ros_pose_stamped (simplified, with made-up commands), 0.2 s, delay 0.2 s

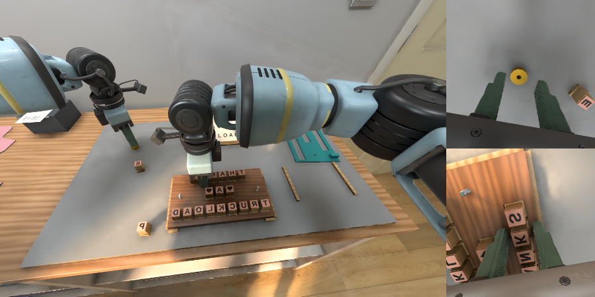R 455 50 863, 0 1 -100, 99 11 0, 31. L 586 285 877, -1 0 -100, -81 -58 1, 37. Base. Head 0 47. Camera 220 0 1223, 68 0 -73, 0 -100 0
right_pose: {position: {x: 0.4547, y: 0.0502, z: 0.8630}, orientation: {x: -0.666, y: -0.746, z: -0.002, w: 0.003}}
right_gripper: {position: 0.0311}
left_pose: {position: {x: 0.5859, y: 0.2850, z: 0.8774}, orientation: {x: 0.889, y: -0.458, z: -0.005, w: 0.002}}
left_gripper: {position: 0.0373}
base: {forward: 0.0000, left: 0.0000, turn_left: 0.000}
head: {pan: 0.000, tilt: 0.820}

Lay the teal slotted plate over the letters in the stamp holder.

right_pose: {position: {x: 0.4547, y: 0.0503, z: 0.8737}, orientation: {x: -0.667, y: -0.745, z: -0.002, w: 0.001}}
right_gripper: {position: 0.0343}
left_pose: {position: {x: 0.5859, y: 0.2850, z: 0.8775}, orientation: {x: 0.889, y: -0.458, z: -0.005, w: 0.002}}
base: {forward: -0.0001, left: 0.0000, turn_left: 0.000}
head: {pan: -0.002, tilt: 0.820}
